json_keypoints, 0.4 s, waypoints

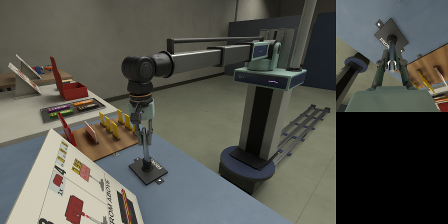R 1043 108 117, 0 0 -100, 79 -61 0, 17. Camera 1286 540 419, -57 -72 -39, -78 63 -3
{"arm": {"points": [1043.1, 108.2, 237.0, 1028.4, 119.7, 117.1, 1057.4, 97.1, 117.0]}}

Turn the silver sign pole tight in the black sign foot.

{"arm": {"points": [1042.8, 108.1, 236.9, 1045.2, 118.1, 117.0, 1040.7, 98.6, 116.9]}}
